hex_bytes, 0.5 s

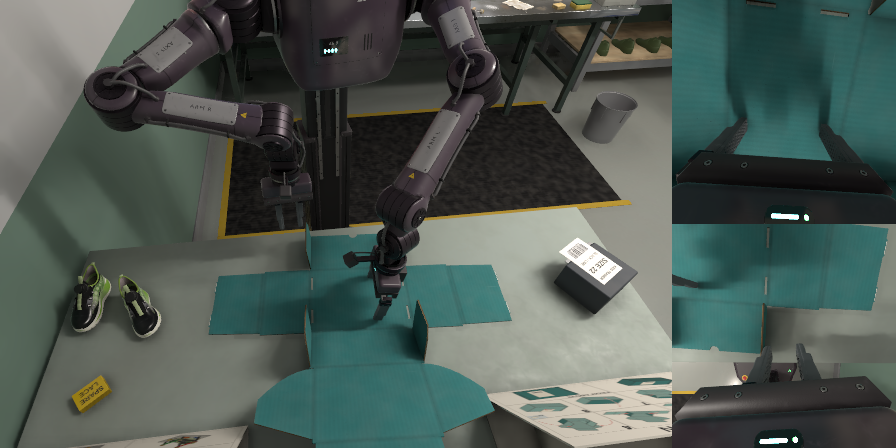R -116 729 648, 1 98 -18, -98 -2 -21, 34. L 87 823 500, -15 99 -1, -6 0 100, 104. Base. Camera 839, -1 75 66, 100 1 0

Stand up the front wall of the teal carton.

7FB7FF7FD800800800B169178A28277FD8057850DA800800800
